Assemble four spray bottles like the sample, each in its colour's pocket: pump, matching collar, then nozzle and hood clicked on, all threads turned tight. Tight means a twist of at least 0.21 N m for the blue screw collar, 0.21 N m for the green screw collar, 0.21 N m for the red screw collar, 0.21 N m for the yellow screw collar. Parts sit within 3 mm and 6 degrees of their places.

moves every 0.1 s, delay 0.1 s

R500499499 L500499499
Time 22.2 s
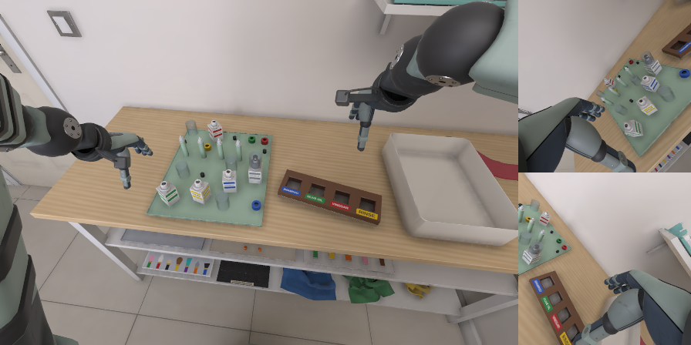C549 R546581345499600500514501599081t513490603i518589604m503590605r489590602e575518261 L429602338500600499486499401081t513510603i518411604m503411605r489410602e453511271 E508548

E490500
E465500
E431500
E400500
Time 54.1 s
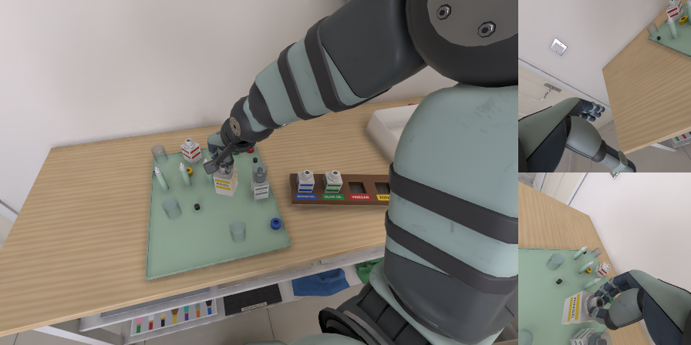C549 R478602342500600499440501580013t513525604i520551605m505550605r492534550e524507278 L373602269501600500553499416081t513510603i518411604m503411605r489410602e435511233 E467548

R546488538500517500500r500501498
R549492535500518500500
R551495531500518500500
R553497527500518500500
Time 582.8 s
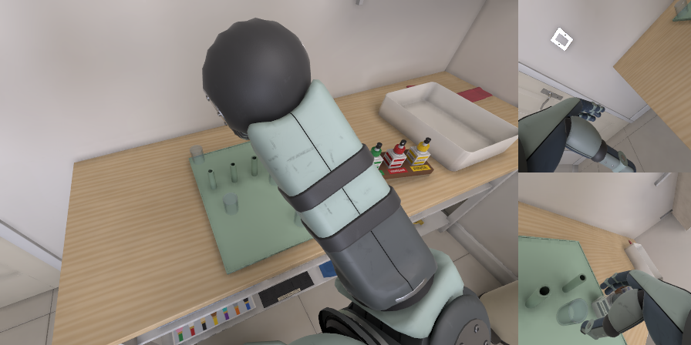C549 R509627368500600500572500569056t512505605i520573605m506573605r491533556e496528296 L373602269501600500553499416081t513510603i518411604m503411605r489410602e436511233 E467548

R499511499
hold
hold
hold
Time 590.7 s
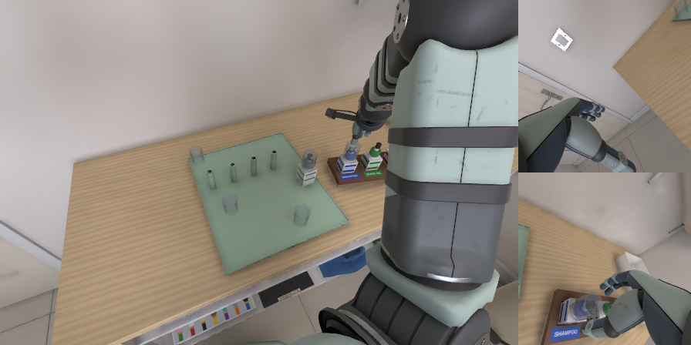C549 R562615375498600500549500587057t512504605i520573606m505573606r491534552e535517302 L373602269501600500554499416081t513510603i518411604m503411605r489410602e435511233 E467548

R461495455500518500500
R459498453500519500500
R460501453500520500500
R461506453500520500500
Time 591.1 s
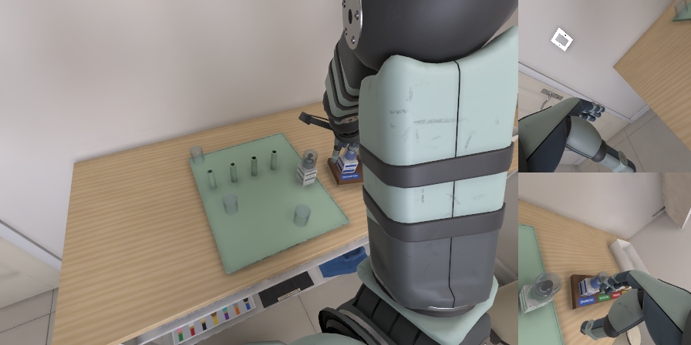C549 R546612357499600501569500572056t512505605i520573606m505574606r491534555e519512289 L373602269501600500554499416081t513510603i518411604m503411605r489410602e435511233 E467548

R462514455499519500500e477503481
R465521459499518500500e496502499
R473529469500515501500e498507516
R482535479500511501500e487515523
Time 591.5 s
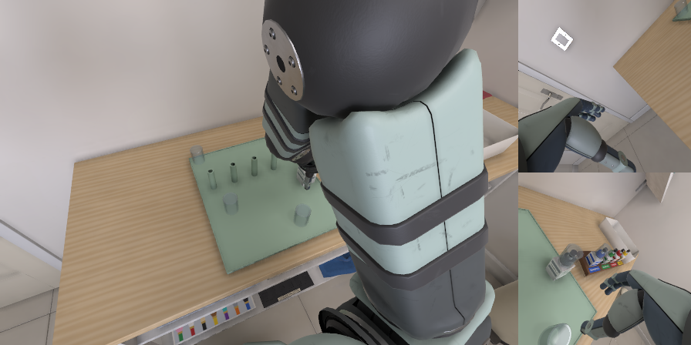C549 R530617338500600501586499550056t512505605i520573606m505574606r491534555e509513281 L373602269501600500554499416081t513510603i518411604m503411605r489410602e436511234 E467548

R490532489499507501500
R496524495500504500500
R499513498
hold
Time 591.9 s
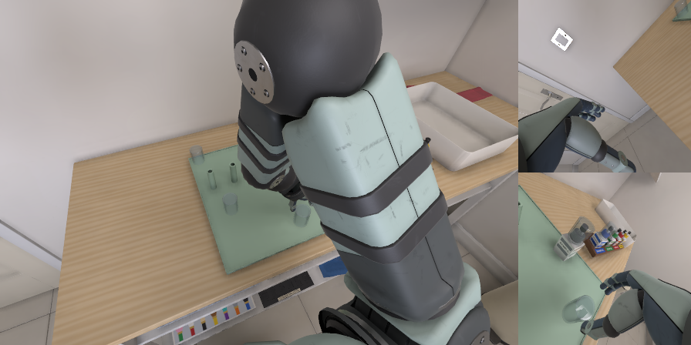C549 R525630332500600501592500539056t512505605i520573606m505574606r491534555e503519289 L373602269501600500553499416081t513510603i518411604m503411605r489410602e435511233 E467548

hold
hold
hold
hold
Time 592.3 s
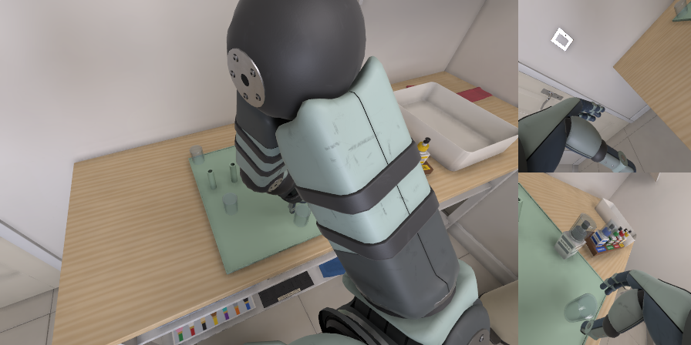C549 R524631332500600501592500539056t512505605i520573606m505574606r491534555e502520290 L373602269501600500554499416081t513510603i518411604m503411605r489410602e435511233 E467548

R501500500
hold
R501500500
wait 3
R501509500499500500500
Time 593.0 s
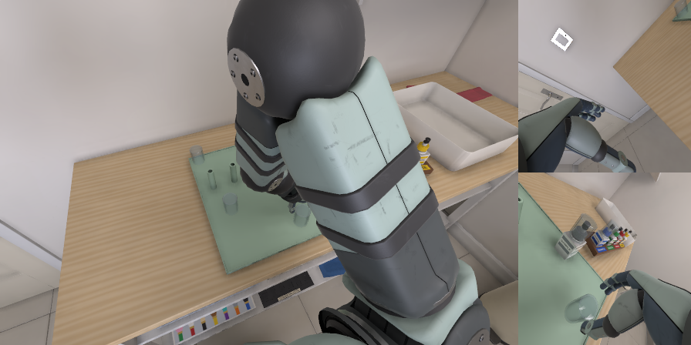C549 R525631332500600501592500539056t512505605i520573606m505574606r491534555e502520290 L373602269501600500554499416081t513510603i518411604m503411605r489410602e435511233 E467548

R502518501498500500500
R501522501
R501521500
R501513499
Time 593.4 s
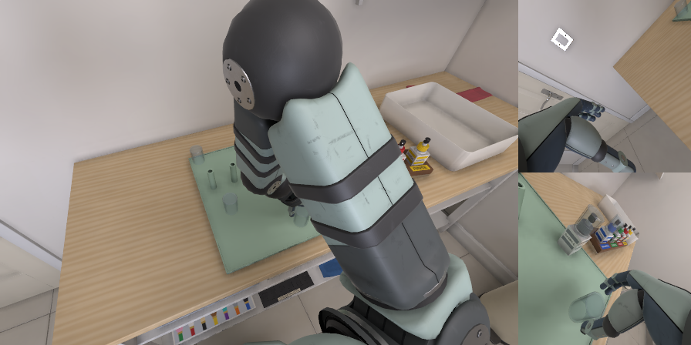C549 R525638332500600499592500539056t512505605i520573606m505574606r491534555e500525295 L373602269501600500554499416081t513510603i518411604m503411605r489410602e435511233 E467548

R501504499
hold
hold
Rt500501500i500499500m500498500
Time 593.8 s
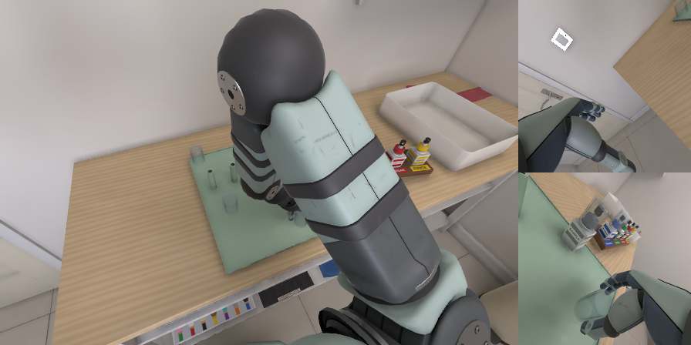C549 R525641332500600499592500539056t512505605i520573606m505574606r491534555e499527298 L373602269501600500554499416081t513510603i518411604m503411605r489410602e435511233 E467548

Rt500504500i500496500m500495500
R500499499500501500500
Rt500504500i500496500m500495500
Rt500504500i500496500m500494500
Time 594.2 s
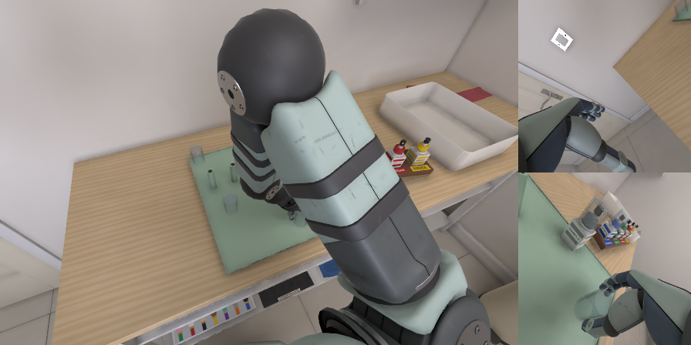C549 R525641332500600499592500538049t512508605i520570606m505569606r491534555e499527298 L373602269501600500553499416081t513510603i518411604m503411605r489410602e435511233 E467548

Rt500504500i500496500m500494500
Rt500504500i500495500m500494500
Rt500504500i500495500m500494500
Rt500504500i500494500m500494500
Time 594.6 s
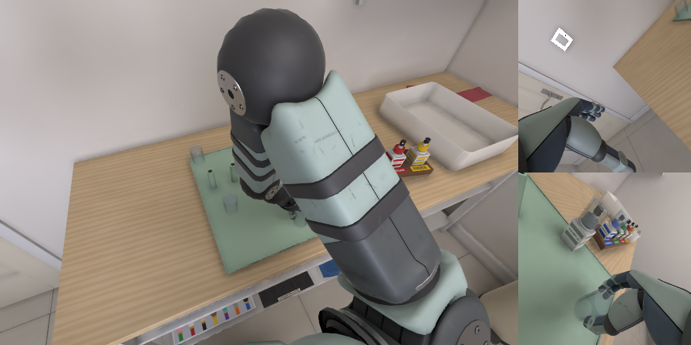C549 R525641332500600499592500538039t513512605i520565606m505563606r491534555e499527298 L373602269501600500554499416081t513510603i518411604m503411605r489410602e435511233 E467548

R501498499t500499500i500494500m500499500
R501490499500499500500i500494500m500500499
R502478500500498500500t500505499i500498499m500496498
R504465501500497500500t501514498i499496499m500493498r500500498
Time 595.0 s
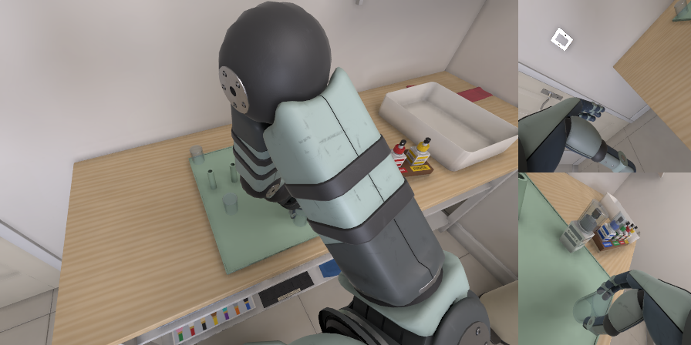C549 R525638332500600499592500539038t512510605i520560606m505561606r491534555e499526296 L373602269501600500554499416081t513510603i518411604m503411605r489410602e435511233 E467548

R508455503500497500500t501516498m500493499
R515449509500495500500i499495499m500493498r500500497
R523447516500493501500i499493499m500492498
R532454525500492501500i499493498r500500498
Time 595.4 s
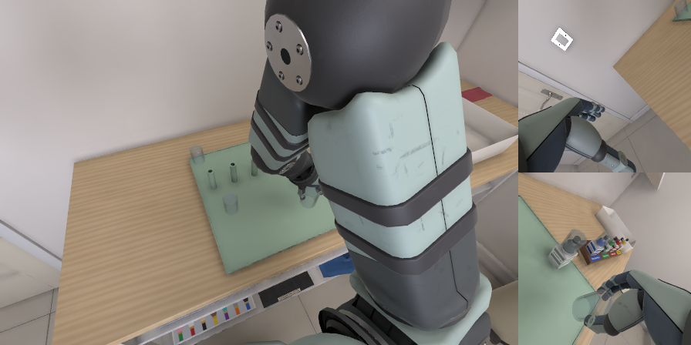C549 R529618336500600499589500546035t513513605i520561606m505560606r491534553e509514285 L373602269501600500554499416081t513510603i518411604m503411605r489410602e435511233 E467548

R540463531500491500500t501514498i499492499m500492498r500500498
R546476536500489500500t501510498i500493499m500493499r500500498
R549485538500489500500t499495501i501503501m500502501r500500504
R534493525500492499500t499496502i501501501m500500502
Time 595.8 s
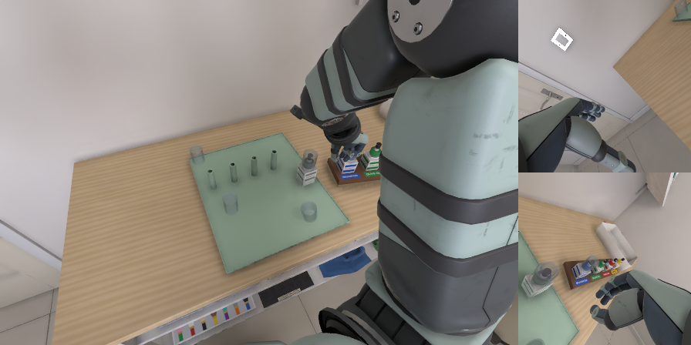C549 R546604350499600499582501558009t514529602i519551604m505549603r491534551e523508281 L373602269501600500553499416081t513510603i518411604m503411605r489410602e435511233 E467548

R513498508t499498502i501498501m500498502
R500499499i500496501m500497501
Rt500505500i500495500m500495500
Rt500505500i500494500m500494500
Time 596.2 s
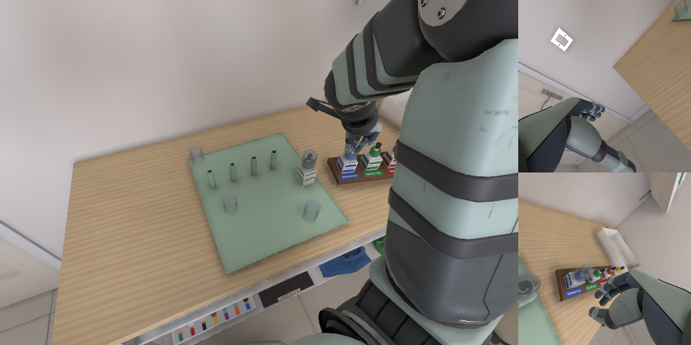C549 R552603355500600499579501562011t513526604i520551606m505549606r491534555e529508285 L373602269501600500554499416081t513510603i518411604m503411605r489410602e435511233 E467548

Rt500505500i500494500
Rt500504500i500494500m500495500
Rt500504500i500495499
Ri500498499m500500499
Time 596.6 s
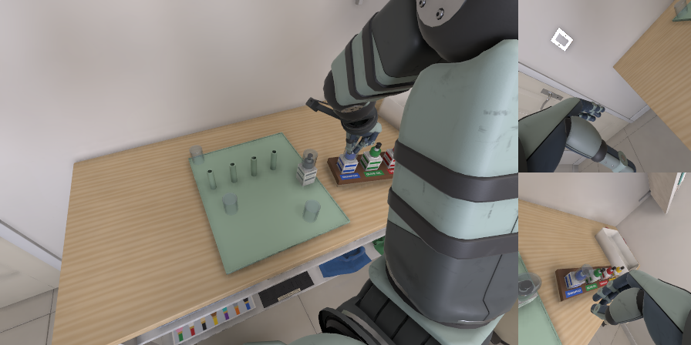C549 R552604354500600499579501562000t513531604i520544606m505543606r491534555e529508285 L373602269501600500554499416081t513510603i518411604m503411605r489410602e435511233 E467548

R499494498t500497500i500506500m500507500
R498486496500501500500t500493500i500511500m500511500
R489483488500504500500t500490500i500513500m500513500
R475487477500508500500t500489500i500513500m500512500
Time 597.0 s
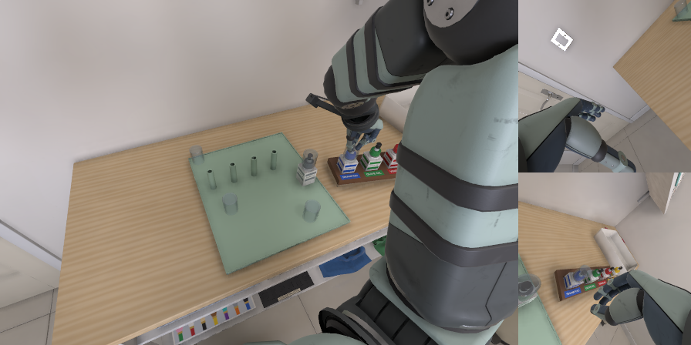C549 R551600353500600499580501560009t513528604i520549605m505550605r491534555e529507282 L373602269501600500553499416081t513510603i518411604m503411605r489410602e435511233 E467548

R465499468500510500500t500488500i500512500m500512500
R461514465500512500500t500488500i500512500m500512500
R467532471500511500500t500488500i500511500m500512500
R479549481500508500500t500488500i500511500m500511500
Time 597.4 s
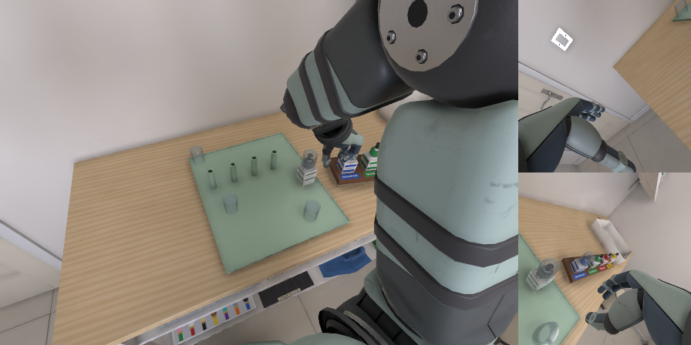C549 R536602341500600499588500548037t513515605i520564605m505565605r491534555e520507274 L373602269501600500554499416081t513510603i518411604m503411605r489410602e435511234 E467548

R489555490500506500500
R495552495500505501500
R498542497500503501500
R500530498
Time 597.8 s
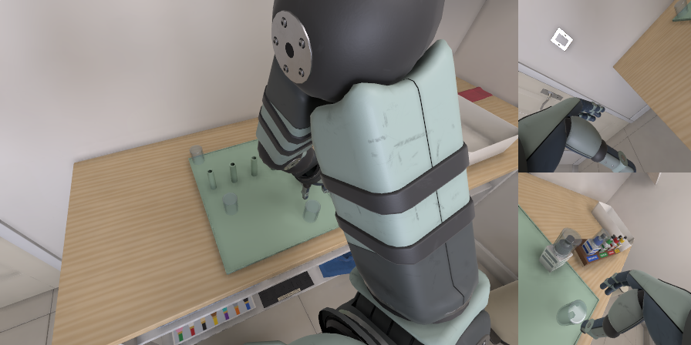C549 R532625336500600499592500540056t513505605i520573605m505573605r491534555e510515287 L373602269501600500553499416081t513510603i518411604m503411605r489410602e435511233 E467548

R501517499500501500500
R501506499
hold
hold
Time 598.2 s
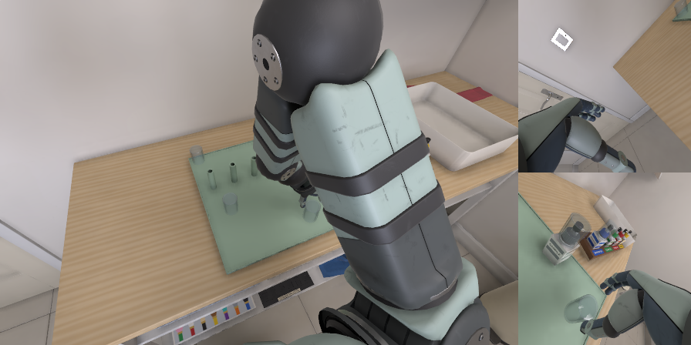C549 R532631336500600499592500539056t513505605i520573605m505573605r491534555e506520295 L373602269501600500554499416081t513510603i518411604m503411605r489410602e435511233 E467548

hold
R500501500
R500509500501500500500
R500518499
R500522499
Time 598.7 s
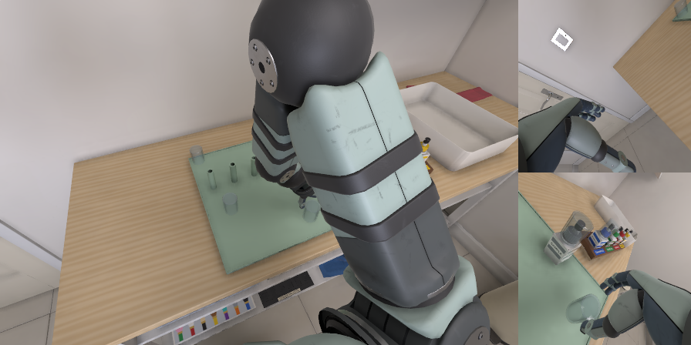C549 R531634336500600500592500539056t513505605i520573605m505573605r491534555e506521296 L373602269501600500554499416081t513510603i518411604m503411605r489410602e435511233 E467548

R500521500
R501513500
hold
hold
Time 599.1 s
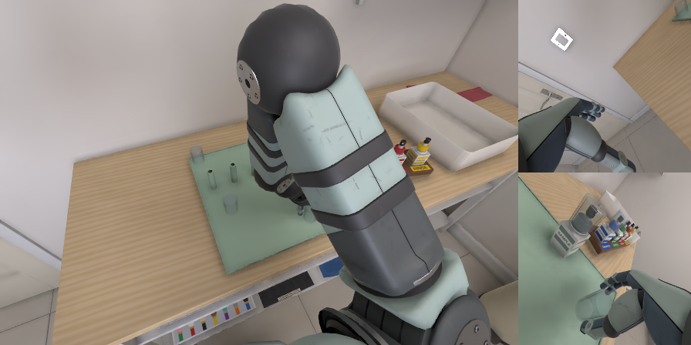C549 R531641336500600500592500538056t513505605i520573605m505573605r491534555e503527301 L373602269501600500553499416081t513510603i518411604m503411605r489410602e435511233 E467548

hold
hold
hold
R501500499t500504500i500496500m500497500
Rt500505500i500495500m500495500
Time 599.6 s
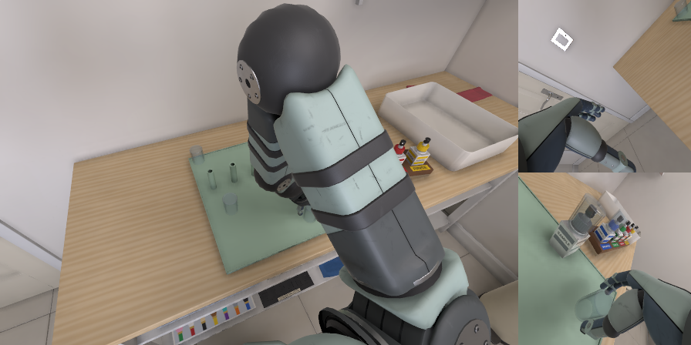C549 R531641336500600500592500538056t513505605i520573605m505573605r491534555e503527302 L373602269501600500554499416081t513510603i518411604m503411605r489410602e435511233 E467548

Rt500505500i500495500m500495500
Rt500504500i500495500m500495500
Rt500504500i500495500m500495500
Rt500504500i500495500m500495500
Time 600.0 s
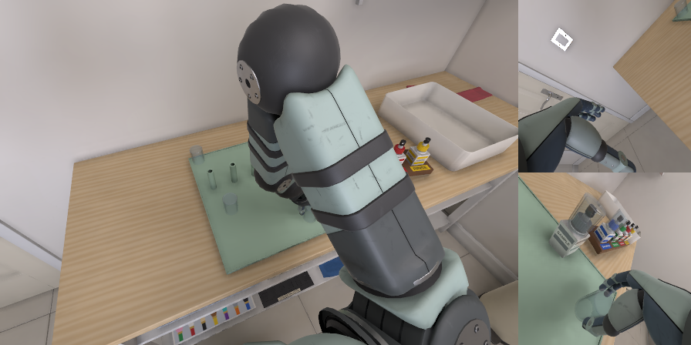C549 R532641336500600500592500539046t513510605i520568605m505568605r491534555e503527302 L373602269501600500554499416081t513510603i518411604m503411605r489410602e435511233 E467548

Rt500504500i500495500m500495500
Rt500504500i500495500m500495500
Rt500499500i500495500m500495500
R500498499t500504500i499499500m500499500
